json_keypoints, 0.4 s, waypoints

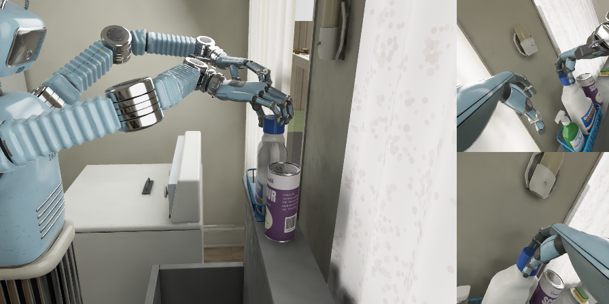R 648 114 264, 40 7 -91, 81 -49 32, 55, tips 17 56 128, 25 127 128, 7 127 128, -11 120 122, -28 124 106. L 608 325 298, 13 -35 -93, -78 54 -31, 83, tips 16 -39 127, 25 -138 127, 6 -139 127, -11 -139 122, -28 -142 106. Camera 468 -804 518, 6 93 -35, 100 -7 1
{"right": {"points": [599.7, 106.4, 374.0, 617.2, 132.9, 252.4, 678.1, 96.0, 276.3], "thumb": [16.8, 55.6, 128.3], "index": [24.5, 127.4, 127.9], "middle": [6.6, 127.2, 128.2], "ring": [-11.1, 120.4, 122.1], "little": [-27.7, 123.7, 106.4]}, "left": {"points": [592.3, 366.6, 409.9, 568.3, 352.8, 282.3, 648.4, 297.1, 314.7], "thumb": [16.3, -39.2, 127.2], "index": [24.8, -138.2, 127.5], "middle": [6.2, -138.8, 127.5], "ring": [-11.1, -138.9, 122.3], "little": [-27.9, -141.6, 106.1]}}

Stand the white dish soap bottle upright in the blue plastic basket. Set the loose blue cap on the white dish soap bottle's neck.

{"right": {"points": [598.6, 106.1, 383.1, 611.7, 135.0, 259.8, 680.7, 93.2, 286.6], "thumb": [16.7, 49.5, 128.4], "index": [24.4, 133.5, 127.9], "middle": [6.4, 133.0, 128.4], "ring": [-11.1, 126.5, 122.1], "little": [-27.7, 129.8, 106.5]}, "left": {"points": [592.9, 366.7, 409.6, 571.3, 351.3, 283.0, 646.6, 298.9, 313.3], "thumb": [16.4, -41.1, 127.7], "index": [24.8, -137.0, 128.0], "middle": [7.2, -137.4, 127.5], "ring": [-11.1, -136.4, 122.3], "little": [-27.9, -139.4, 106.0]}}
